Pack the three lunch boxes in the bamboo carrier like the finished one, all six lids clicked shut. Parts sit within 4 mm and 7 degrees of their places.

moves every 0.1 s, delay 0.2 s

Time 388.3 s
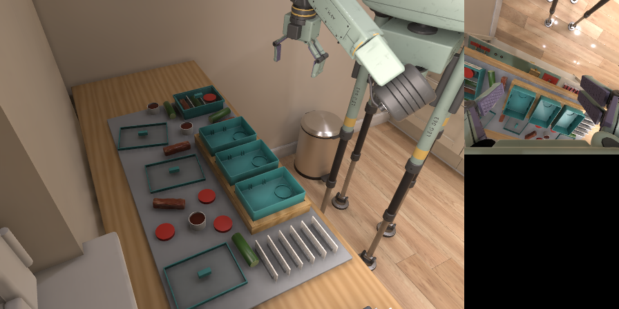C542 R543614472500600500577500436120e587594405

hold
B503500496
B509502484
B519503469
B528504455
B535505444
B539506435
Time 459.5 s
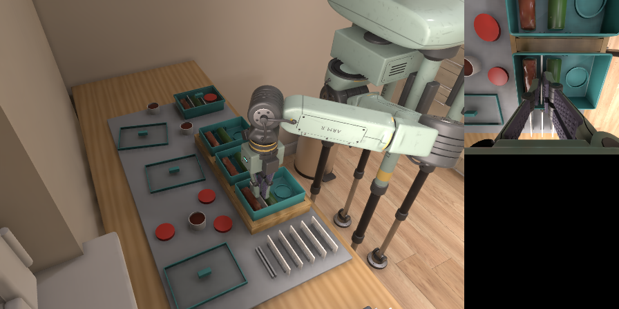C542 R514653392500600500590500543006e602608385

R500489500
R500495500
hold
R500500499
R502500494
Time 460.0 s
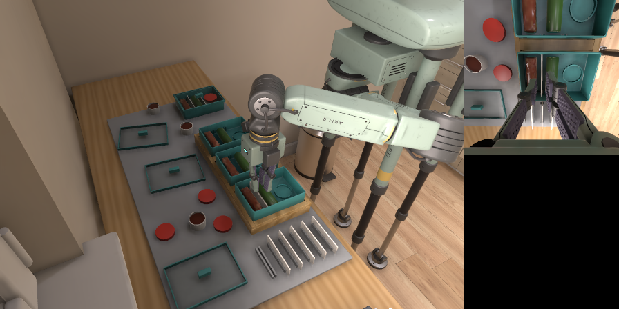C542 R514648392500600500590500543015e602606385

R504500486
R507500473
R509501461
R511501453
R512501449
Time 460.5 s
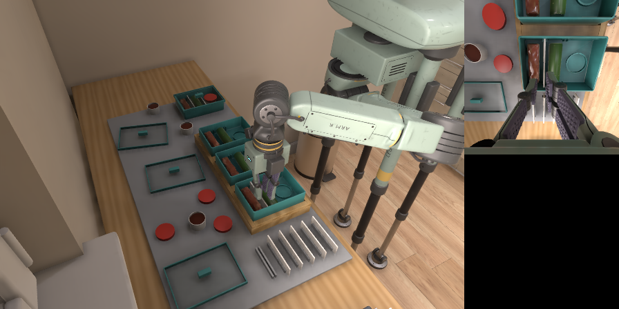C542 R516648381500600500590500543015e604609385

R512504451
R510510459
R507517471
R504522482
R502519492
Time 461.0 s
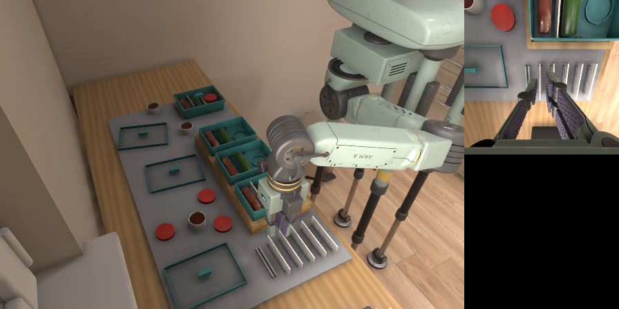C542 R522653358500600501590500543015e606614384

R501512498
R500505500
hold
hold
R500507499
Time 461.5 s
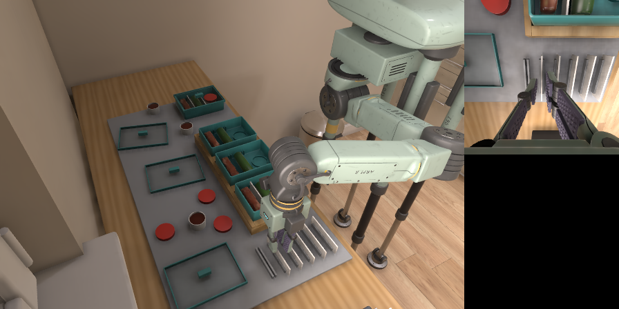C542 R522658356500600500590500543015e606617383

R501513498
R501513498
R501507499
hold
R500501500
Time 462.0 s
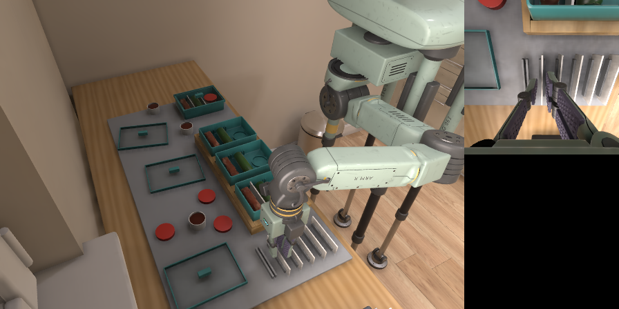C542 R523663355500600500590500543015e607619383

R500501500500501500485
hold
R500500500500500500500
hold
hold
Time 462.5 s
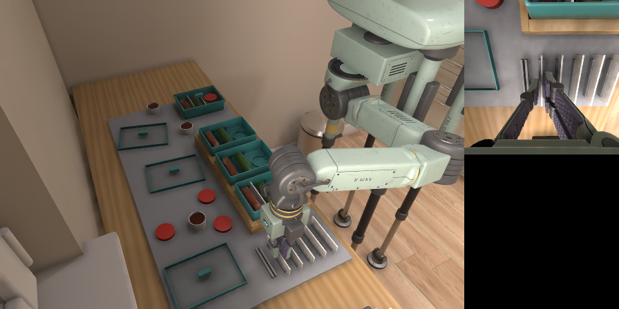C542 R523663355500600500591500542003e607619383

hold
hold
hold
hold
hold
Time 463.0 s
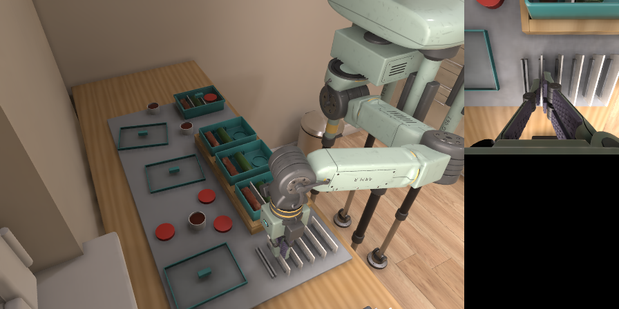C542 R523663355500600500591500542002e607619383

R500495500
R500488500
R500478500
R500469500
R500464503
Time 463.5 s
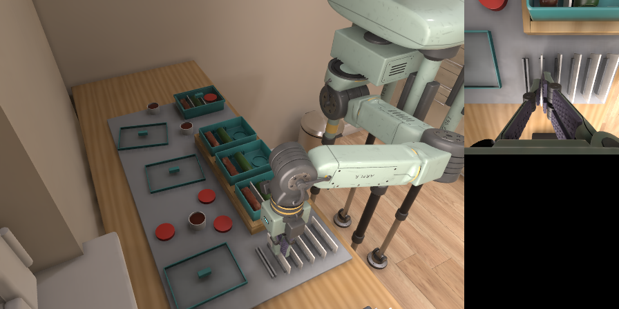C542 R523657355500600500591500542002e607617383

R500466508
R500474517
R500484528
R500493539e509490506
R501497547
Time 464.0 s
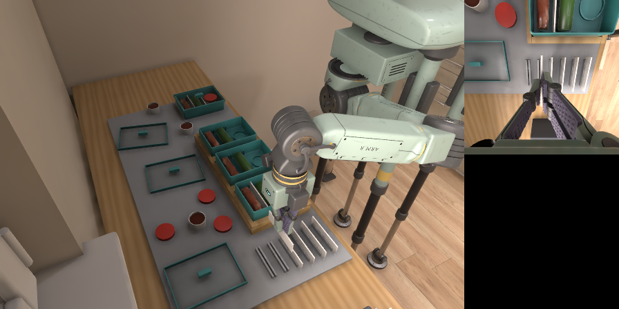C542 R523643362500600499591500542002e606609386

R501500550
R501501551
R501503546
R500505539
R500506529
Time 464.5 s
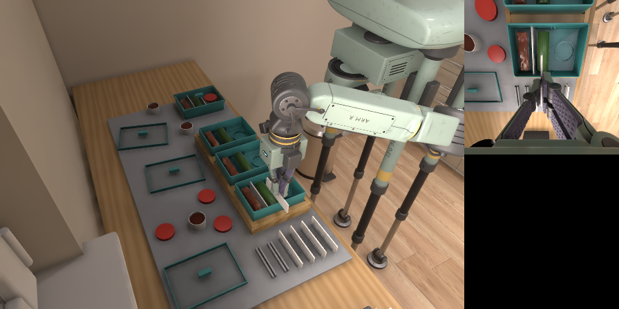C542 R523643390500600499591501542002e611605388

R500504517
R500502507501499500500
hold
hold
R500500500
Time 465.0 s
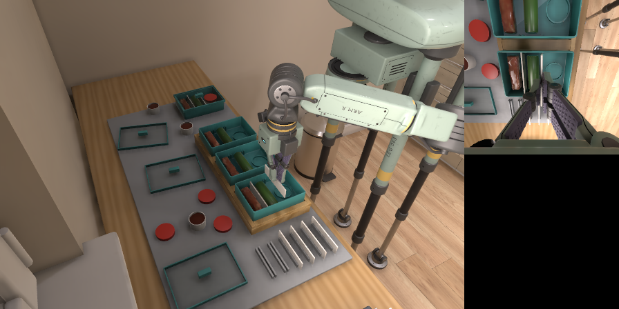C542 R523645396500600500590500543002e611605389

hold
R500502500
R499504500
R499505500
R500505500
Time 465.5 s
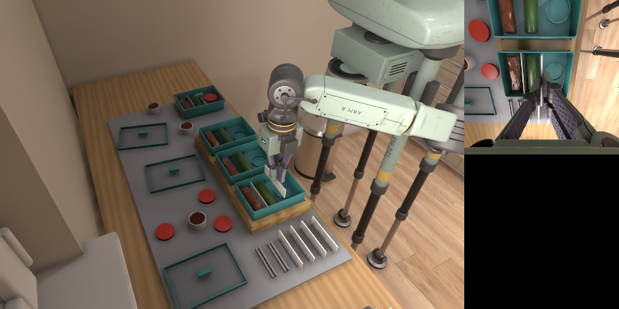C542 R523646396500600500590500543002e611605388

R500506500
R500506500
R500505500
R500505500
R500506500
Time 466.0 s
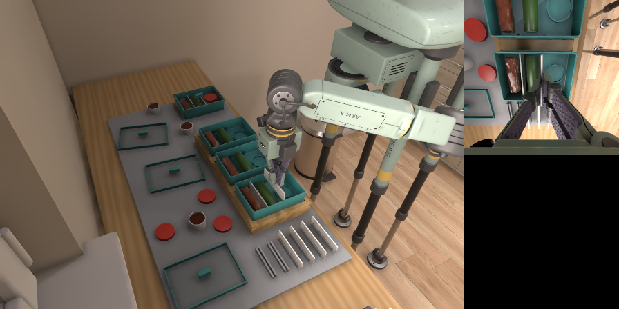C542 R523649396500600500590500543002e611606388

R500506500
R500506500
R500506500
R500506500
R500505500
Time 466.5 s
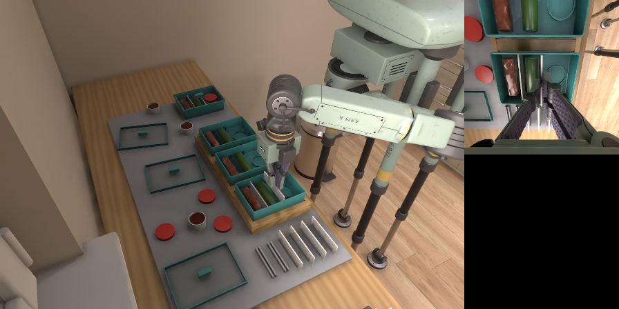C542 R523652396500600500590500543002e611608388

R500505500
R500506500
R500505500
R500503500500500500510
R500502500
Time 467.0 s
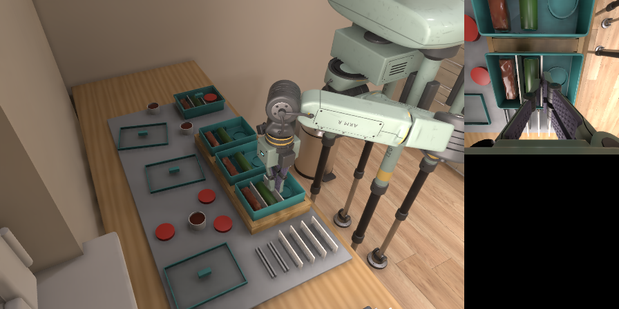C542 R523655396500600500590500543003e612609387

R500501500500500500503
hold
hold
hold
hold
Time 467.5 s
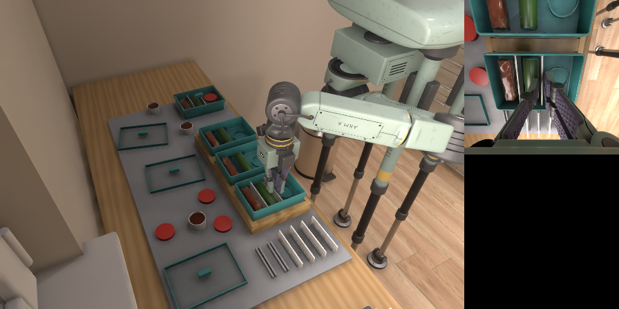C542 R523655396500600500590500543006e612609387

hold
hold
hold
hold
R500495500
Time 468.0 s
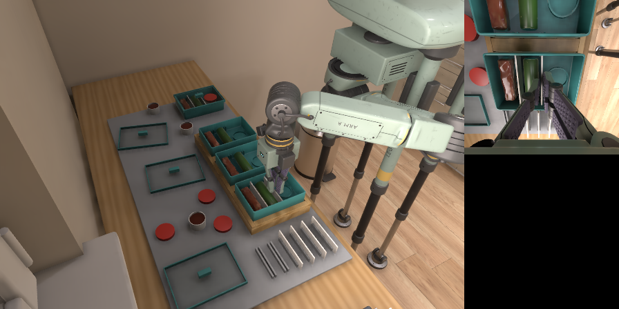C542 R523655396500600500590500543006e612609387

R500490500500500500509
R500485500
R500484500
R500489500
R500496500
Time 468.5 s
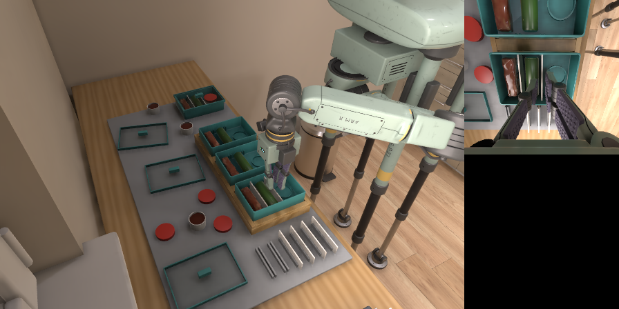C542 R523649396500600500590500543015e611607388

R500499500
R500500499
R501500494
R503500487e504500502
R505500474
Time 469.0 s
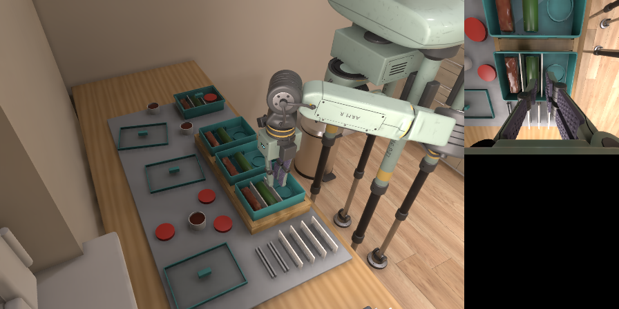C542 R523649395500600500590500543015e611607388

R507500463
R509500454
R509501449
R509505451
R508511453e501507498
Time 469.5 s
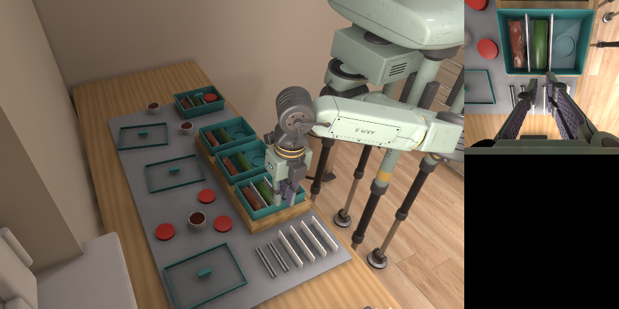C542 R527649373500600501590500543015e614610388

R506518463e501498501
R504521476e502496502
R502517488e503500501
R501512496e503503500
R500506500
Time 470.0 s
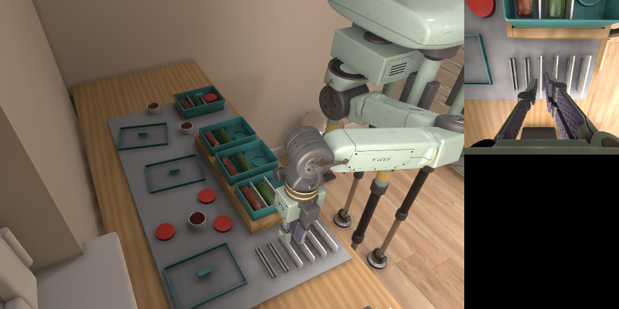C542 R530657359500600500590500543015e614611387

hold
hold
R500507500
R500513501500501500500
R500513501
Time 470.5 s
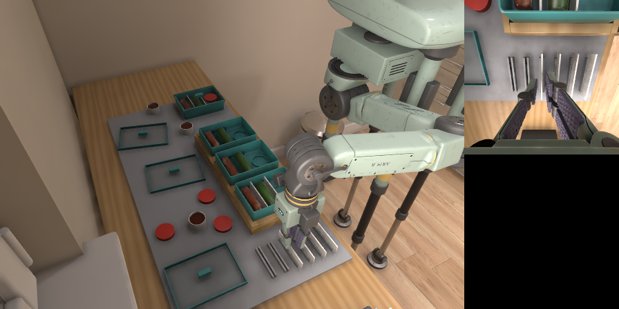C542 R530660359500600500590500543015e614612387

R500507500
R500503500
R500501500
R500501500500500500485
hold
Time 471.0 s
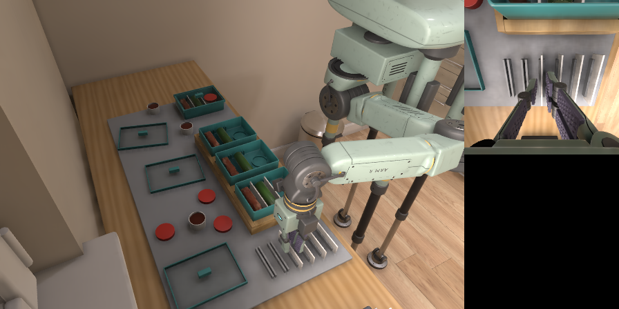C542 R530663359500600500591500542015e615614387

hold
hold
hold
hold
R500493500
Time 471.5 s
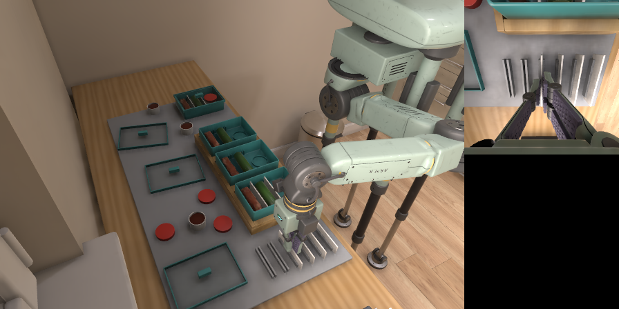C542 R530663359500600500591500542003e615614387

R500486500
R500474500
R500465501
R499463503
R497467506
